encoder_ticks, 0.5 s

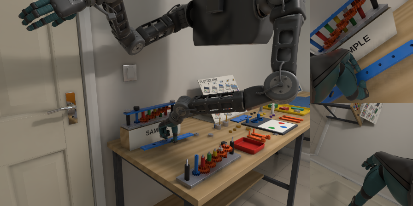R joints 63 11 -46 79 0 -80 -29, 745 -135 534, 53 -72 -44, 75 64 -15, 96, tips 15 -12 123, 21 106 124, 4 106 125, -13 107 122. L joints 18 15 -74 87 41 -45 -31, 267 -112 34, 0 0 -100, 1 100 0, 15, tips 17 -26 107, 17 -66 108, 7 -44 63, -10 -42 56. Torso joints 634. Base. Camera 923 579 451, -62 -75 -23, -77 64 -2
2767,2169,1529,2950,2045,1142,1714,96,15,-12,123,21,106,124,4,106,125,-13,107,122,2257,2220,1207,3040,2509,1535,1697,15,17,-26,107,17,-66,108,7,-44,63,-10,-42,56,634,0,0,2048

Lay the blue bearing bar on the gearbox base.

2767,2169,1529,2950,2045,1142,1714,96,15,-12,123,21,106,124,4,106,125,-13,107,122,2250,2406,1235,3214,2581,1524,1670,0,17,-32,104,18,-58,105,7,-44,63,-10,-42,56,634,0,0,2048
